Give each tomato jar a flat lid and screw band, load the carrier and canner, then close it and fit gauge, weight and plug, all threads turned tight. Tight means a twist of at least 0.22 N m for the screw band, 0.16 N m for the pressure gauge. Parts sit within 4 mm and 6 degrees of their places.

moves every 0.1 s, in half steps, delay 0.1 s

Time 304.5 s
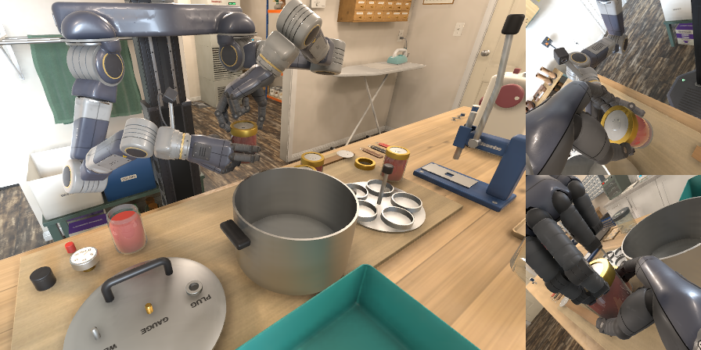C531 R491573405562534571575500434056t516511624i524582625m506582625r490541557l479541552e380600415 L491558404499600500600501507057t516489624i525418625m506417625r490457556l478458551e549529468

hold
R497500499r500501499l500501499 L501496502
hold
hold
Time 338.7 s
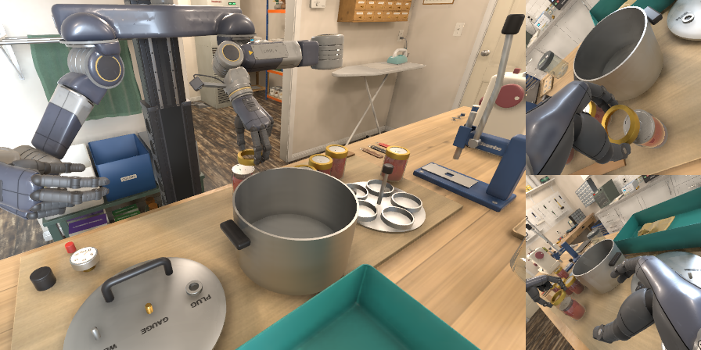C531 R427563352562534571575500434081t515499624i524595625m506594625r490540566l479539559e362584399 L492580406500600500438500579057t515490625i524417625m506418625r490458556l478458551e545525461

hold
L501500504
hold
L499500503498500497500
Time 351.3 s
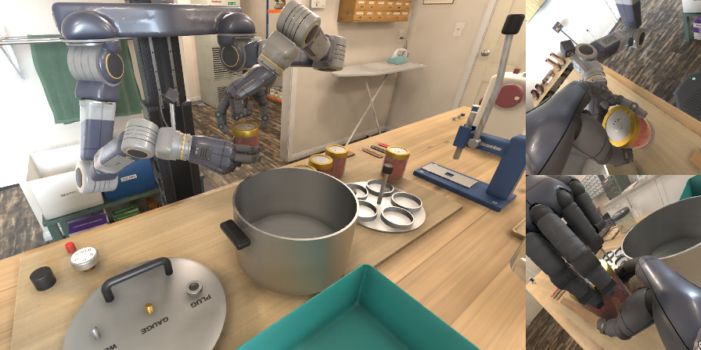C531 R492574405562534571575500434057t514510624i524582625m507583625r490543556l478542551e385602420 L491558404500600500598500521077t515499625i524407626m506407626r490460565l478461559e551527472

hold
Rt505530495i498484498
hold
hold
L502504503t500492500i500508500m500508500
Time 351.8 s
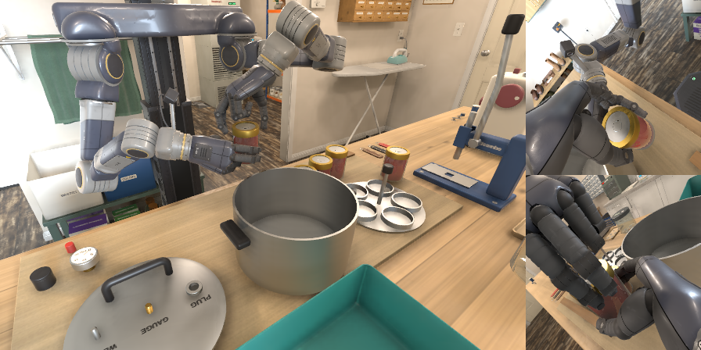C531 R492574405562534571575500434057t515510624i523582625m506583625r490543556l478542551e385602420 L491558404500600500598500520077t515499625i524407626m506407626r490460566l478461559e551528472

L503508505t500489500i500511500m500511500
L502506503t500489500i500511500m500512500
L499502503t500490500i500505500m500505500
Lt500496500i499502500m500502499
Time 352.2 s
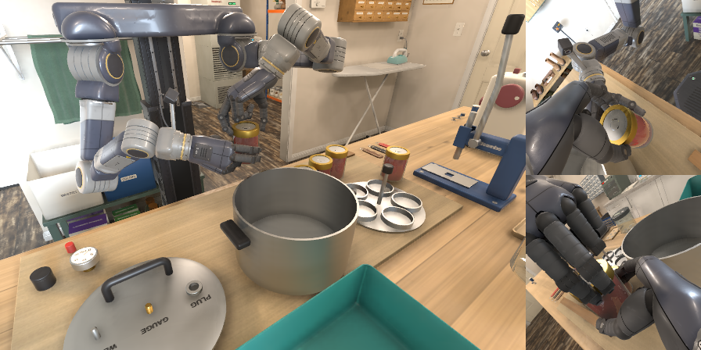C531 R492574405562534571575500434057t515510624i523582625m506583625r490543556l478542551e385602420 L492560404500600500598500521060t515491625i524416626m506416626r490460566l478461559e551529472

Lt501485499i499507500m500507498r500499498l501500498
Lt502474497i498512499m500513497r500500497
Lt502471496i499514499m500514497r500500497l501500497
Lt502470495i499516498m500516497r500500497
Lr500500497l500500498
Lr500500497l500500498
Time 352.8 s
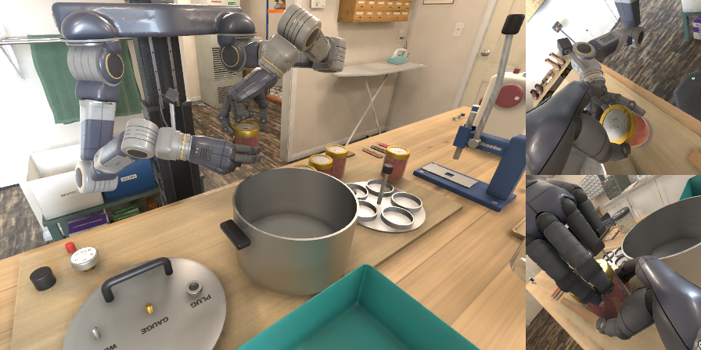C531 R492574405562534571575500434057t515510624i523582625m506583625r490543556l478542551e385602420 L492560404500600500598500520057t515490625i524417626m507418625r490460562l479460556e551529472

Lr500500497l500499498
hold
Lr500499498l500499498
L498500501500502500500
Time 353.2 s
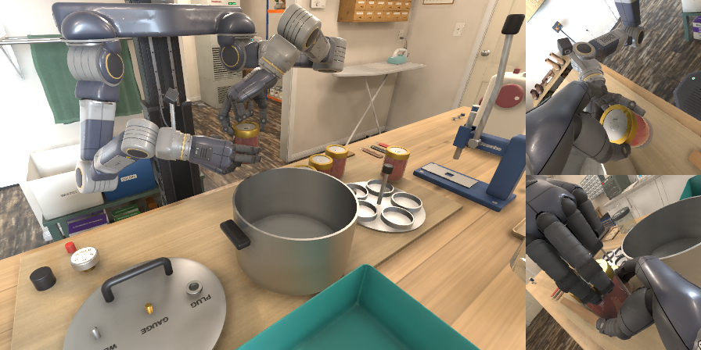C531 R492574405562534571575500434057t515510624i523582625m506583625r490543556l478542551e385602420 L492560404500600500598500521057t515490625i524418626m507418625r490460558l479459553e551528472

L498500501500516500500
L498500501500530500500r500499498l500499498
L498500501500536500500e486502468
Re498498494 L498498501500536500500
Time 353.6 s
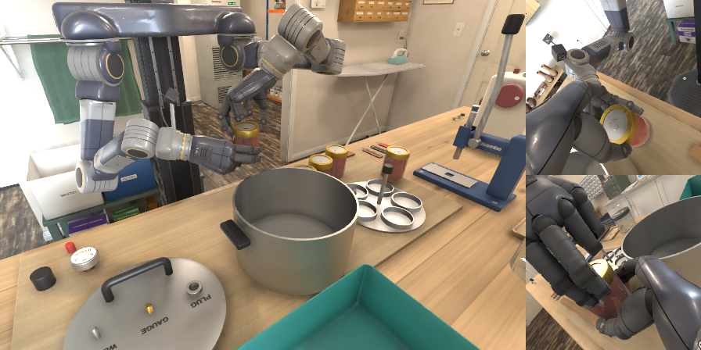C531 R492574405562534571575500434057t515510624i523582625m506583625r490543556l478542551e385602420 L492560404500600500600500502057t515490625i524418626m507418625r490458556l478458551e549529468

L499500503500536500500m499515497r499498499e482498466
Rt502531494i500484498 L499500503500538500500
L499498503500538500500
L499500503499536498500t497470494
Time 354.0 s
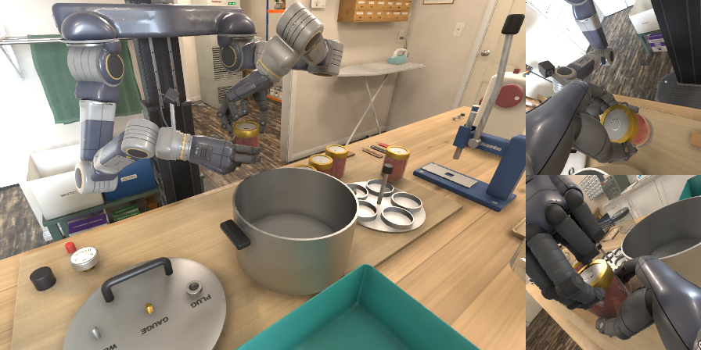C531 R492574405563534570575500433057t516510624i524582625m506582625r490543556l478542551e384602419 L492560404499600500597501475057t520490625i523417625m505419625r490457556l478458551e545529461

R499498503500500500500 L499498503500496500500
L498498501500482500500t494470494
hold
hold
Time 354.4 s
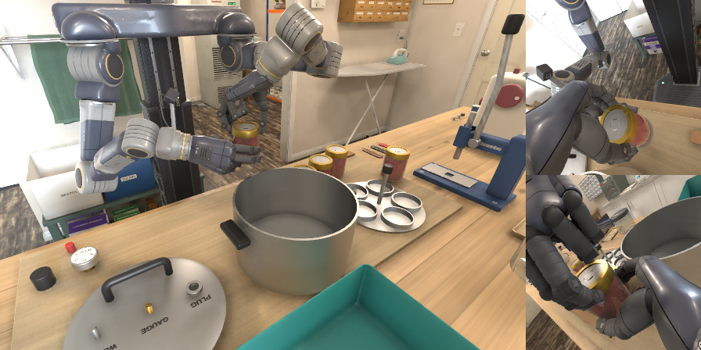C531 R492574405563534570574500433057t515510624i524582625m506583625r490543556l478542551e385602419 L492560404499600500597501476057t515490625i524417625m506418626r490457556l478458551e546530461

hold
L498498501500510500500
R497498502 L499498503500518500500e490494485
L498498504500522500500
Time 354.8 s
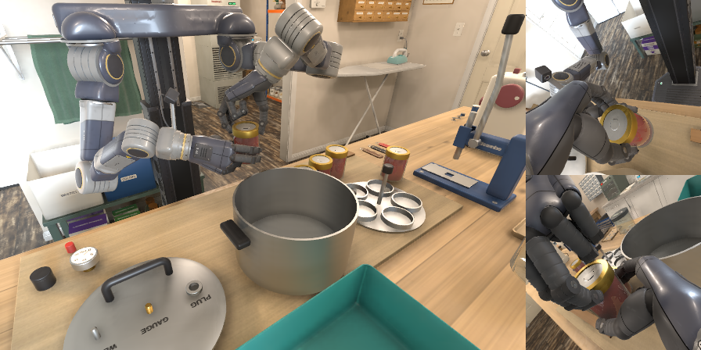C531 R492574405563534570574500433057t516510624i524582625m506582625r490543556l478542551e385603419 L492560404499600500596501470057t517490625i524417625m505418626r490457556l478458551e545530460

L497498502500522500500
L498498501500514500500
hold
Lt495471494
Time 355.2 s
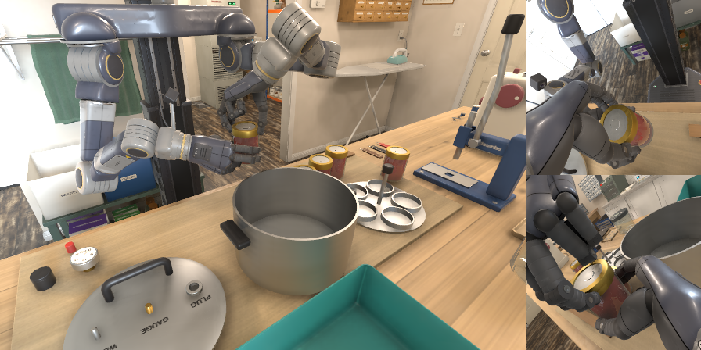C531 R492574404563534569574500433057t516510624i524582625m506582625r490543556l478542551e385603420 L492560404499600500592501462057t517490625i524417625m505418626r490457556l478458551e543530458

hold
L499498503499504498500
L499498503499512498500
L499498503500518500500
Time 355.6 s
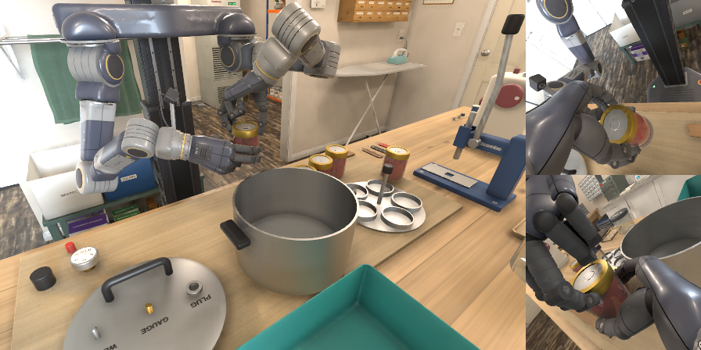C531 R492574405563534569574500433057t516510624i524582625m506582625r490543556l478542551e385603420 L492560404499600500591501459057t516490624i523417625m505418626r490457556l478458551e543530457

L498498501500514500500
Lt494471494m502515496
Rt500531494
hold
